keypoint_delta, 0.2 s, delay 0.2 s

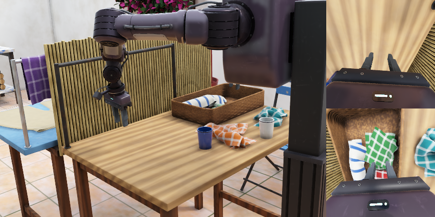R 326 447 1772, -4 97 24, 68 20 -71, 29. L -189 467 1374, 4 99 16, -67 -9 74, 42. Camera 583, -2 29 96, 100 5 0

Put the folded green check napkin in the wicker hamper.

R489507516483505482509502487 L500500500499500500499500500
